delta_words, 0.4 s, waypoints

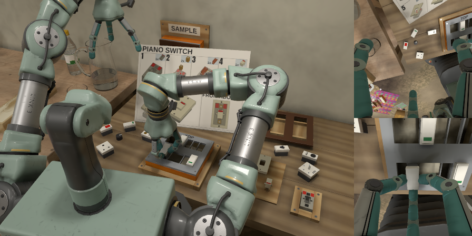R -67 630 686, 2 100 8, 57 5 -82, 21, tips 0 -19 146, 17 9 146, -15 9 145. L -216 366 895, 0 100 0, 97 0 -23, 142, tips 0 82 147, 71 -41 147, -71 -41 147. Base. Camera 707, -2 59 80, 100 4 0

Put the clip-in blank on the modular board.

R right 1 down 4 away 3 tipnear 5 tipleft 2 close 15t500513494i485489491m513493493 L right 0 B500500500
